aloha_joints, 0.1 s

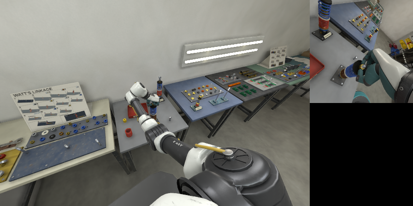R joints 43 0 59 -38 -104 89, 556 -342 243, 0 0 -100, -14 -99 0, 8, tips 17 30 106, 18 63 108, 6 43 74, -10 40 66, -22 39 59. Torso joints 438. Base. Head -32 43. Camera 63 -48 807, 62 -39 -68, -53 -85 0
[0.755, 0.007, 1.022, -0.657, -1.813, 1.554, 0.08, 0.017, 0.030, 0.106, 0.018, 0.063, 0.108, 0.006, 0.043, 0.074, -0.010, 0.040, 0.066, -0.022, 0.039, 0.059, 0.438, 0.000, 0.000, 0.000, -0.560, 0.749]

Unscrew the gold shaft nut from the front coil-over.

[0.744, 0.007, 1.044, -0.658, -1.802, 1.521, 0.06, 0.017, 0.029, 0.106, 0.018, 0.060, 0.108, 0.007, 0.043, 0.074, -0.010, 0.040, 0.066, -0.021, 0.039, 0.058, 0.438, 0.000, 0.000, 0.000, -0.558, 0.749]
